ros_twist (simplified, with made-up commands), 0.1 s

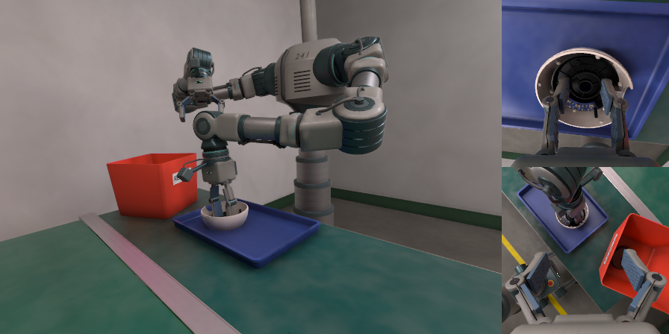R 439 -18 261, 28 49 -82, 87 -50 0, 96. L 476 137 28, -2 8 -100, 15 -98 -9, 43. Camera 768 681 264, -56 -80 -19, -81 58 -6

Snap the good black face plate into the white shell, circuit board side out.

right_twist: {linear: {x: 0.000, y: 0.000, z: 0.000}, angular: {x: 0.00, y: 0.00, z: 0.00}}
right_gripper: {position: 0.096}
left_twist: {linear: {x: 0.004, y: -0.010, z: -0.020}, angular: {x: -0.10, y: -0.04, z: 0.00}}
left_gripper: {position: 0.036}
